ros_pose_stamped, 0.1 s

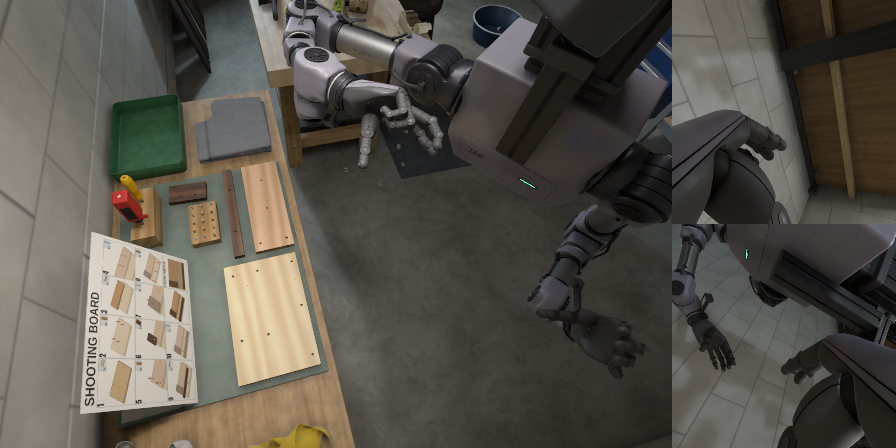R 321 -132 647, 63 77 -9, -76 64 15, 96, tips 15 -12 123, 26 105 124, 5 106 125, -11 40 66, -27 37 60. L 321 243 528, 60 -62 50, -9 -68 -73, 96, tips 15 12 123, 26 -106 124, 5 -106 125, -16 -106 122, -40 -102 103. Base. Camera 694 35 1109, -39 -30 -87, -64 76 2
right_pose: {position: {x: 0.3213, y: -0.1323, z: 0.6468}, orientation: {x: -0.265, y: 0.688, z: 0.334, w: 0.588}}
right_gripper: {position: 0.0960}
right_thumb: {thumb_x: 0.0150, thumb_y: -0.0123, thumb_z: 0.1230}
right_index: {index_x: 0.0259, index_y: 0.1054, index_z: 0.1244}
right_middle: {middle_x: 0.0050, middle_y: 0.1064, middle_z: 0.1253}
right_ring: {ring_x: -0.0113, ring_y: 0.0402, ring_z: 0.0662}
right_little: {little_x: -0.0270, little_y: 0.0373, little_z: 0.0597}
left_pose: {position: {x: 0.3206, y: 0.2434, z: 0.5282}, orientation: {x: -0.311, y: 0.390, z: -0.862, w: 0.086}}
left_gripper: {position: 0.0960}
left_thumb: {thumb_x: 0.0153, thumb_y: 0.0120, thumb_z: 0.1231}
left_index: {index_x: 0.0259, index_y: -0.1057, index_z: 0.1244}
left_middle: {middle_x: 0.0050, middle_y: -0.1062, middle_z: 0.1253}
left_ring: {ring_x: -0.0161, ring_y: -0.1062, ring_z: 0.1217}
left_little: {little_x: -0.0397, little_y: -0.1020, little_z: 0.1032}
base: {forward: 0.0000, left: 0.0000, turn_left: 0.000}

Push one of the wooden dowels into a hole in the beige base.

right_pose: {position: {x: 0.3421, y: -0.1460, z: 0.6468}, orientation: {x: -0.065, y: 0.788, z: 0.483, w: 0.377}}
right_thumb: {thumb_x: 0.0150, thumb_y: -0.0120, thumb_z: 0.1231}
right_ring: {ring_x: -0.0112, ring_y: 0.0402, ring_z: 0.0662}
right_little: {little_x: -0.0267, little_y: 0.0374, little_z: 0.0596}
base: {forward: 0.0001, left: 0.0001, turn_left: 0.000}
